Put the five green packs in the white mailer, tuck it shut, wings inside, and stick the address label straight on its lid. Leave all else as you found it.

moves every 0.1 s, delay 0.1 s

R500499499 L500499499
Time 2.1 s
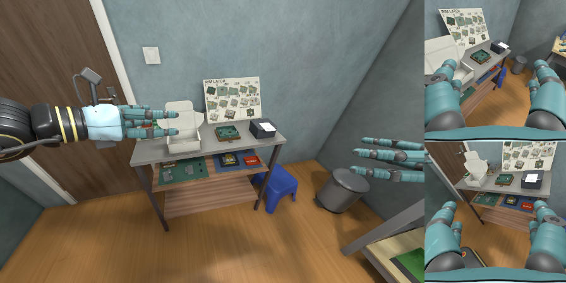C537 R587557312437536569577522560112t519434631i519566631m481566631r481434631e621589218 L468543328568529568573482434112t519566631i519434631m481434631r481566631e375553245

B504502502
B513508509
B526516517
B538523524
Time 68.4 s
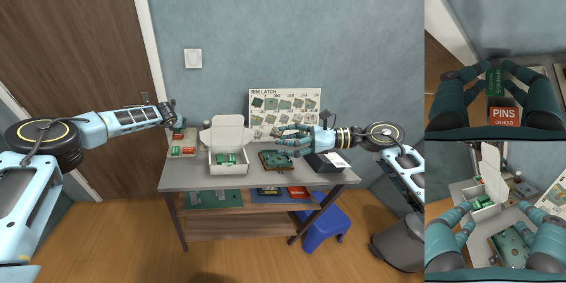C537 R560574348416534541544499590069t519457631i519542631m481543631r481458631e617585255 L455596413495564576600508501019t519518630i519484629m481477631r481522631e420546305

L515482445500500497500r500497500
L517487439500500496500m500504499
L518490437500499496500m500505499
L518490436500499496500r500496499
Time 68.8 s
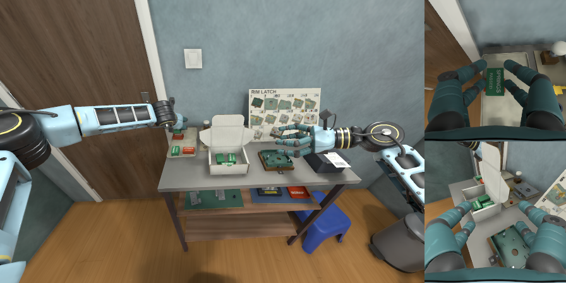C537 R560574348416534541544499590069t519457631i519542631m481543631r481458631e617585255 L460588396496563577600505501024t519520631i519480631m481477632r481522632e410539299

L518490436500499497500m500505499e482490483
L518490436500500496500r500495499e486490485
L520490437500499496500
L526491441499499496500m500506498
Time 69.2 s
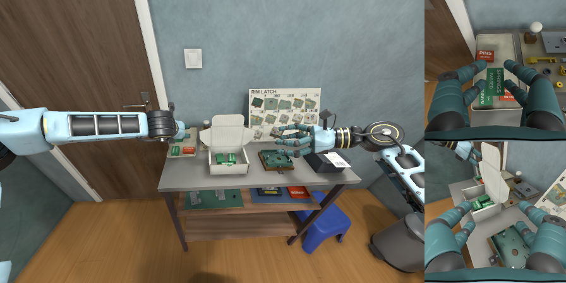C537 R560574348416534541544499590069t519457631i519542631m481543631r481458631e617585256 L467585374498562578600500502024t519520631i519480631m481478632r481522632e403535292

L535492447500499496500r500495498
L545494458500499495500r500494498
L555496471500499494500e541486520
L561498484500499494500m500506498r500493498e552489524
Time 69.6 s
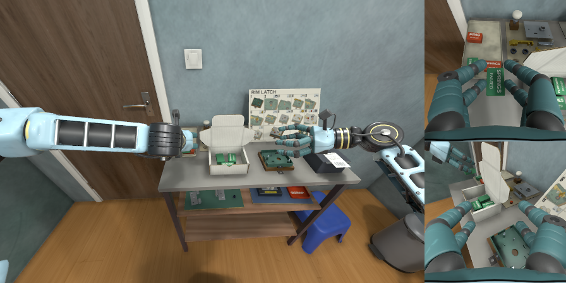C537 R560574348416534541544499590069t519457631i519542631m481543631r481458631e617585256 L478582355501562579600495503024t519520631i519480631m481478631r481522631e405532293

L565500495500500494500e558492523
L565501502501500494500
L564502505501500494500m500507498r500493498
L559502505501500495500
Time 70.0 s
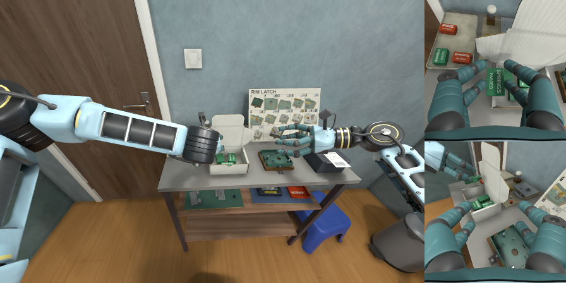C537 R560574348416534541544499590069t519457631i519542631m481543631r481458631e617585256 L501582352504562579599488504024t519520631i519480631m481478631r481522631e424528301

L548501504501500496500r500492498
L533500503501500497500
L516500501m500508498
Lr500491498
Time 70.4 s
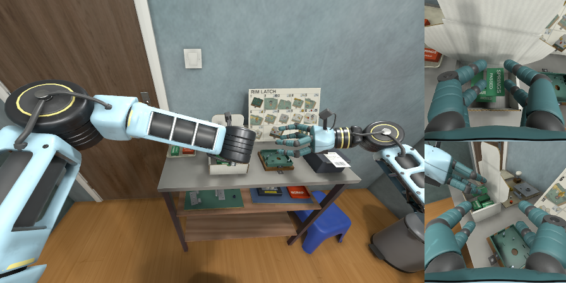C537 R560574348416534541544499590069t519457631i519542631m481543631r481458631e617585256 L519582354506561579598484505024t519520631i519480631m481478631r481522631e441530304

L500499500
hold
hold
Lm500509498
L499500500r500491497
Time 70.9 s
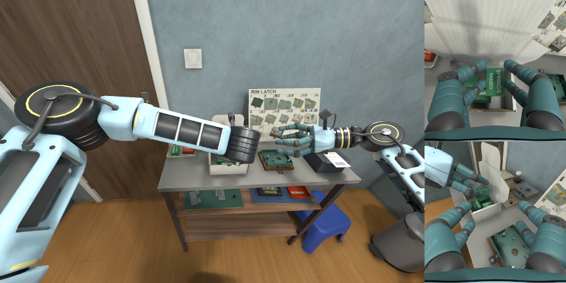C537 R560574348416534541544499590069t519457631i519542631m481543631r481458631e617585256 L520582354507561579598483505024t519520631i519480631m481478631r481522631e442531305

L498506504
L497514509501501500500r500490497
L496521512
L497523511m500510497
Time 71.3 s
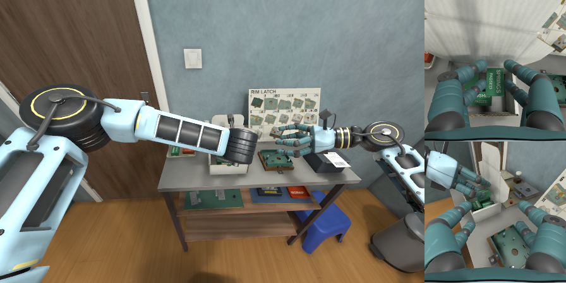C537 R560574348416534541544499590069t519457631i519542631m481543631r481458631e617585256 L520585356507560580598483504024t519520631i519480631m481478631r481521631e442532305

L498520507
L499517503m500511497
L499514500
L499513499r500490497
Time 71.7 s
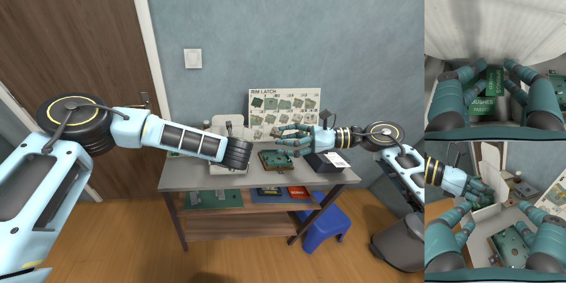C537 R560574348416534541544499590069t519457631i519542631m481543631r481458631e617585256 L520593359508560580598483504024t519520631i519480631m481478631r481521631e443536307

L499509499m500511497
hold
Lm500512497r500489497
hold
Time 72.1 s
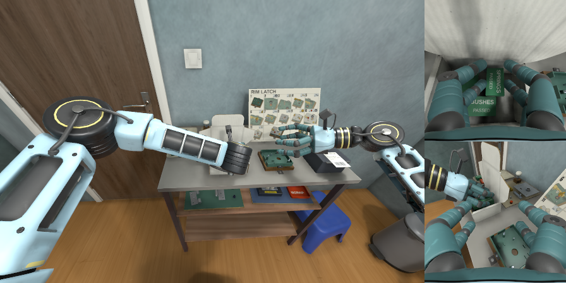C537 R560574348416534541544499590069t519457631i519542631m481543631r481458631e617585256 L520596359508560580598483504024t519520631i519480631m481478631r481521631e443538307

hold
Lt500509500i500491500m500502498r500498498
Lm500500498r500500498
Lm500499498r500501498
